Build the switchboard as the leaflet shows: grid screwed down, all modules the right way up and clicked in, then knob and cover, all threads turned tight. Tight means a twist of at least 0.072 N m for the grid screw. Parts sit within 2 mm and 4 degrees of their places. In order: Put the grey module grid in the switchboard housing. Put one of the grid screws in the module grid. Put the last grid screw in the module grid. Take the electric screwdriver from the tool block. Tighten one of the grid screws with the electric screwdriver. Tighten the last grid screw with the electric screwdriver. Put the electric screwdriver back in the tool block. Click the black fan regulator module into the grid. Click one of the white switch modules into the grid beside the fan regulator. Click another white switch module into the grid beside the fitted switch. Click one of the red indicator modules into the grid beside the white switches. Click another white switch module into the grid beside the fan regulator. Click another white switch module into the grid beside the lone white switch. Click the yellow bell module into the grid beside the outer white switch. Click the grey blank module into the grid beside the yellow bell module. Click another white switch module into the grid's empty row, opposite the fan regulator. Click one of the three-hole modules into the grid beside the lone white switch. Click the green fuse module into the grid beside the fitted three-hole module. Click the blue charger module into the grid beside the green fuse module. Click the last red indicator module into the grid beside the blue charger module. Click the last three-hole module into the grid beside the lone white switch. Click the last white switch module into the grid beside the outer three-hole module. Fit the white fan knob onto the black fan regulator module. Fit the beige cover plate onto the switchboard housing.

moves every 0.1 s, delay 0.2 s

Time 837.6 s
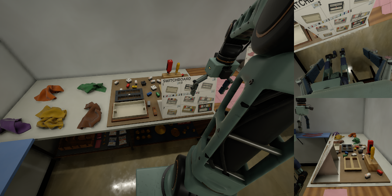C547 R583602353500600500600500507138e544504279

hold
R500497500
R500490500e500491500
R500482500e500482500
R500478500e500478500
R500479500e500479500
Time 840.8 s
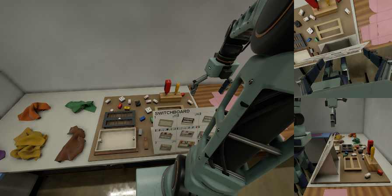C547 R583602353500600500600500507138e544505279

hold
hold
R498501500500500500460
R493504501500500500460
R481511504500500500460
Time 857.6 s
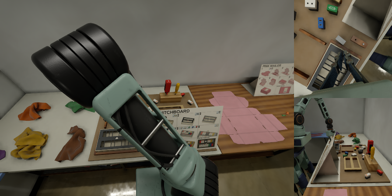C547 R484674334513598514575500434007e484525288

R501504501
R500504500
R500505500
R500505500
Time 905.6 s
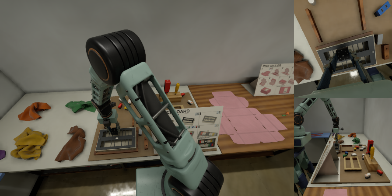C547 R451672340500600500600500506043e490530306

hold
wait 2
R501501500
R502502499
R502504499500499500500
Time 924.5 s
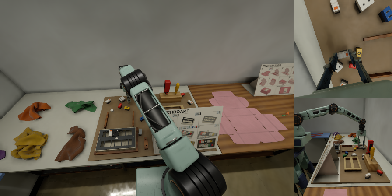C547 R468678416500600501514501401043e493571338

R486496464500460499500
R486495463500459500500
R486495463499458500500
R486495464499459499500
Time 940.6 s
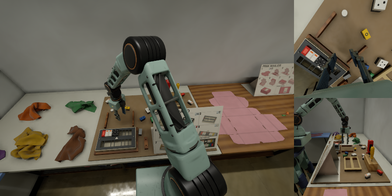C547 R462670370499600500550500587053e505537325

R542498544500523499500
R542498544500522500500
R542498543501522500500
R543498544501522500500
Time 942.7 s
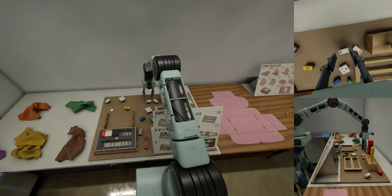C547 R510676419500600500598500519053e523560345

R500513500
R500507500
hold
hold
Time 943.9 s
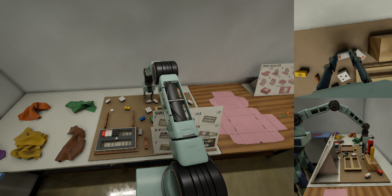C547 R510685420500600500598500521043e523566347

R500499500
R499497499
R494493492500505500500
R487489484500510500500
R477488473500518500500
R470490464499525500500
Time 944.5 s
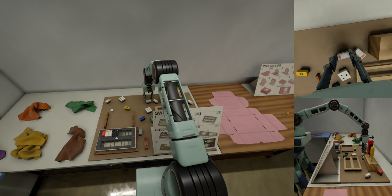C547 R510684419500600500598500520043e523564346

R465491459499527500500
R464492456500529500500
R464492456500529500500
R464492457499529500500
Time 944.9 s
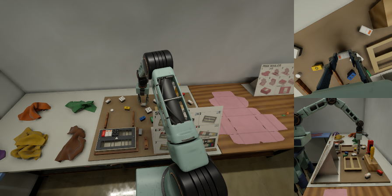C547 R497679404500600500599500484043e513551339

R462493456499530500500
R463493455499530500500
R466492455499529500500
R469492454499529500500
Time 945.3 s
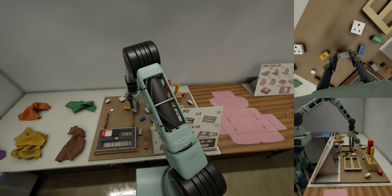C547 R480675385500600500582500442043e500541326

R475493451499529500500
R481493448500529500500
R486493447500528500500
R489495449499527500500
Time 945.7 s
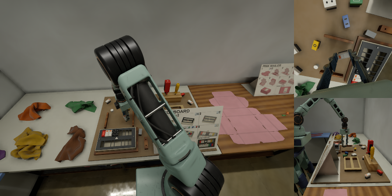C547 R468672367500600500554500416043e489534311

R492500461499521500500
R494505474499514500500
R497505487499507500500
R499504496
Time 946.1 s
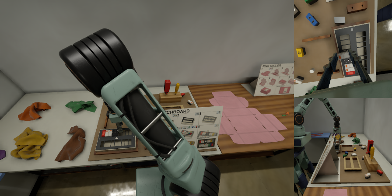C547 R462670345500600500515501401043e484528296

hold
hold
hold
hold
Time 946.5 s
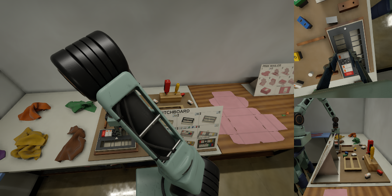C547 R461672340500600500506500400043e483529295

hold
R500501500
R501503501
R502505502
R502505502
R501505500
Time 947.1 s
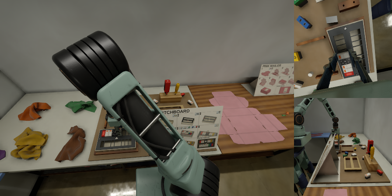C547 R461672340500600500506500400043e483529296

R500506500
R500506500
R500506500
R500506500
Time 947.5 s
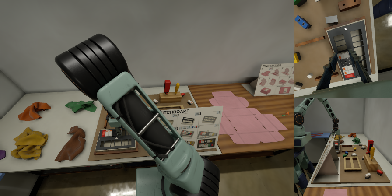C547 R462675341500600500506500400043e482530297

R500507500
R500507500
R500507500
R500509501
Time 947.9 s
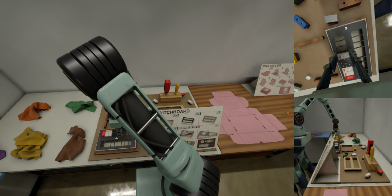C547 R462677341500600500506500400043e481531298

R500510501
R500511500
R500500500500500500500
hold
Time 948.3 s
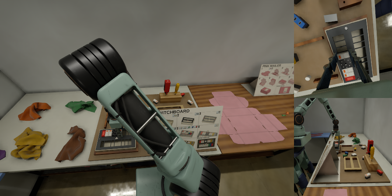C547 R461678341500600500506500400043e481533300

hold
hold
hold
hold
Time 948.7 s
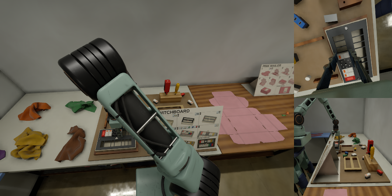C547 R462678341500600500506500400043e481532299

R500501500500500500510
hold
hold
hold
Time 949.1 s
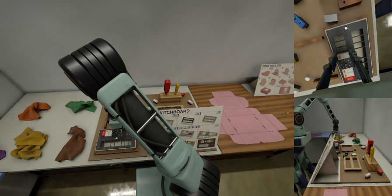C547 R462679340500600500506500400050e481533299

R500499500
R500498500
R501496501
R505490503
R511485505500499500505
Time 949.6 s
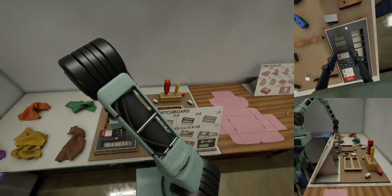C547 R462678341500600500506500400053e481532299

R525486513500497500500
R539491521500495500500
R548496526500494500500
R552498527500493500500
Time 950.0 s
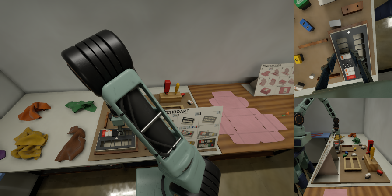C547 R468673344500600500508500400058e486528299

R553498528500493500500
R552499527500494499500
R552499527500494499500
R552499527500493500500
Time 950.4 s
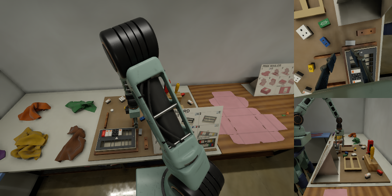C547 R487671354499600500517500401058e499526309

R553499528501493500500
R554499528501493499500
R552498527500494499500
R552498527500494499500
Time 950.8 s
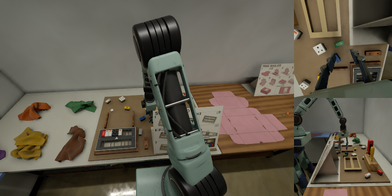C547 R513671367499600500528500404058e512527318

R552499527500493500500
R552499528501493500500
R552499528501494500500
R552498527501494499500
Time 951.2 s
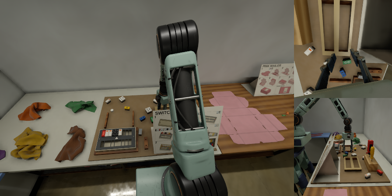C547 R533670377500600499537499407058e526530326

R554498528500493499500
R553498528500493500500
R552499528501493500500
R552499527501494499500
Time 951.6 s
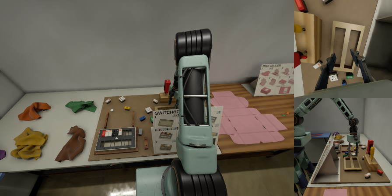C547 R557670389500600500546500411058e539537333

R552498527501494499500
R553498528501493500500
R549501526501493500500
R545503524501494499500
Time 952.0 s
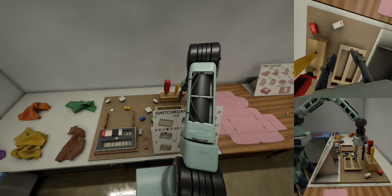C547 R583669403500600499556500417058e553547338

R532508518501496499500
R519513511
R508512505
R502506502
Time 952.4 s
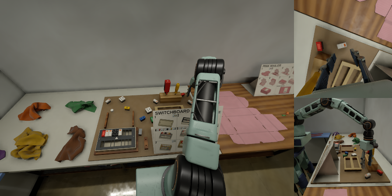C547 R602670413499600499563500422058e565563343

R500502500
R499501500500499500500
R500500500
hold
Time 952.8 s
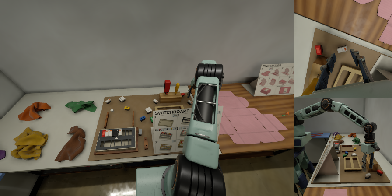C547 R604674414500600500563500423058e566567343

hold
hold
R500505501500501500500
R500510502
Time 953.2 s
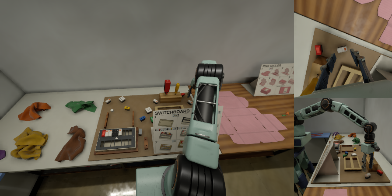C547 R604674414500600500564500423058e566567343

R500519502500501500500
R500524502
R500521501
R500512501
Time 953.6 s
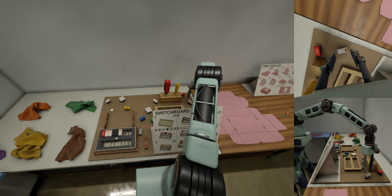C547 R604677414500600500563500423058e567570344

hold
R499501500
R499500500500500499476
R500500500
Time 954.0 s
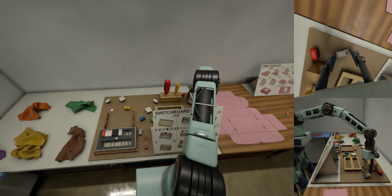C547 R604685415500600500563500422058e567575345

hold
hold
hold
hold
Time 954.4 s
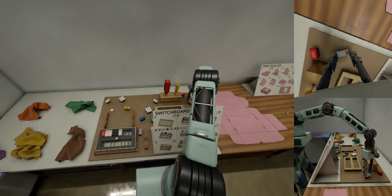C547 R604685415500600500563500422045e567574345

hold
hold
R500498500
R499495500
R497487499500499500500
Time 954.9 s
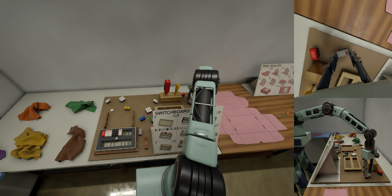C547 R604685415500600500563500422043e567574345

R492480496500495500500
R478480490500486500500
R464486484499477500500
R453491480499470500500
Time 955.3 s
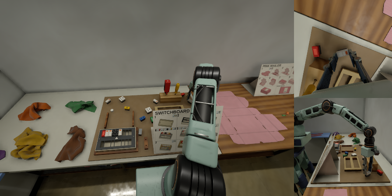C547 R603681414500600500564500423043e565569344

R449495478499467501500
R446496477499465501500
R445497476499465500500
R446497477499466500500
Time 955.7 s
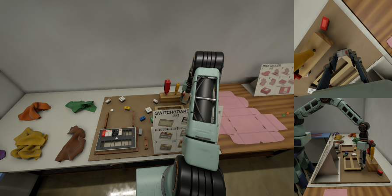C547 R586675407501600501588500452043e557552340

R445497477499465501500
R447496477499466501500
R446497476499465500500
R446497476499465500500
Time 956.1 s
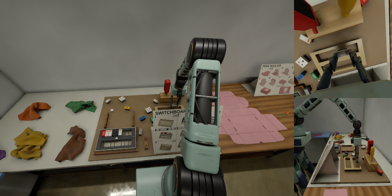C547 R559673396500600501599500511043e549540334

R446497477499465500500
R446496477499465500500
R447496477499466500500
R447497477499466500500
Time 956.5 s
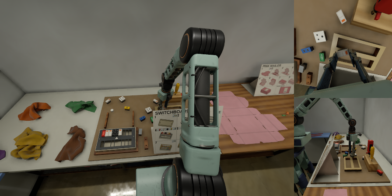C547 R538672387500600500583500555043e541533330

R447497478500466501500
R446496478500466501500
R447497476499467500500
R450497472499474500500
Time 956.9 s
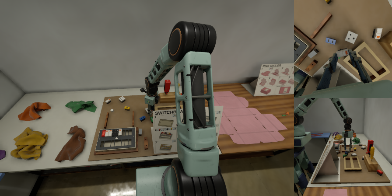C547 R511670376500600500538499593043e533530327

R453497468499482501500
R456496463500490501500
R459497459
R462498459500499500500
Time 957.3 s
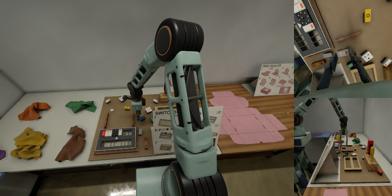C547 R489669364500600500498500600043e524528324

R466500462
R476506473
R486511485
R494510494
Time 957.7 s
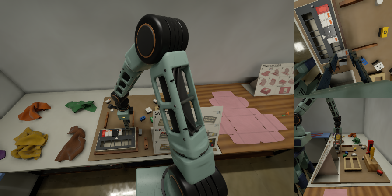C547 R472668346500600500494500600043e512525316

R498506498
hold
hold
hold
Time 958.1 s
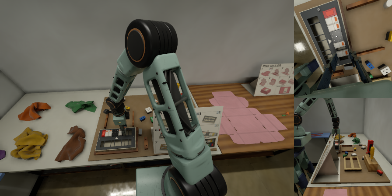C547 R468672342500600500494500600043e508527316

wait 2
R499500500
R497501498
R496502497
R496502497500499500500
R497502498
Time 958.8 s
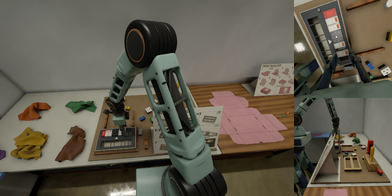C547 R467672342500600500494500600043e507527316

R498504499
R499506500
R500506500
R500505500
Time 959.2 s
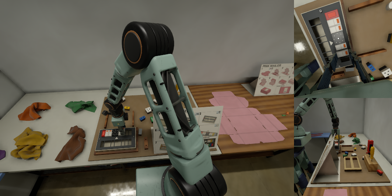C547 R466673341500600500493500600043e506528317

R500506500
R500507500
R500508500
R500507501
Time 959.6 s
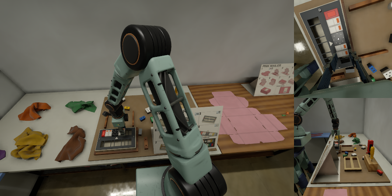C547 R466675341500600500493500600043e504529318

R500508501
R500510501
R500511501
R500501501
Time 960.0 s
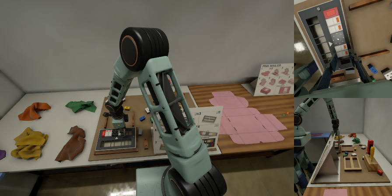C547 R465677341500600500493500600043e503531319

hold
hold
hold
hold
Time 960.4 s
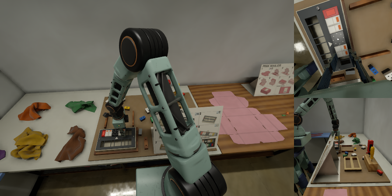C547 R466678341500600500493500600043e504531319

hold
R500500500
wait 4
R500500500500500500510
hold
hold
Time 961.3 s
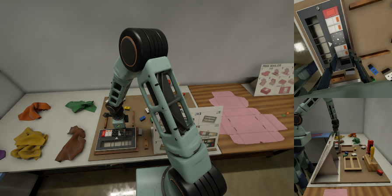C547 R466678340500600500493500600043e503531318

hold
hold
R500498500
R500493502
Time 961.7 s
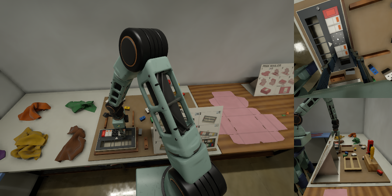C547 R466678340500600500493500600053e503531318

R500484503500498500500
R500480511500492500505
R499482526500482499500
R497488540499473499500
